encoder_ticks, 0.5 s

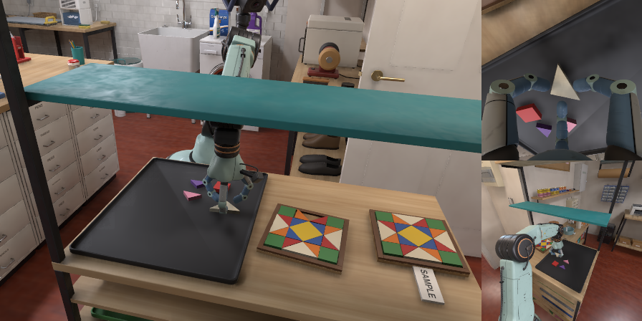R joints 80 20 87 15 71 60, 131 -498 20, 0 1 -100, -81 -58 -1, 39, tips 0 -28 133, 24 14 133, -23 14 133. Torso joints 50. Base. Camera 304 -1233 547, -16 87 -47, 98 21 4
2958,2279,3039,2215,2856,2727,39,0,-28,133,24,14,133,-23,14,133,50,0,0,2048

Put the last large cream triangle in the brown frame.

2955,2283,3049,2216,2842,2725,22,0,-21,133,17,10,132,-16,10,133,50,0,0,2048
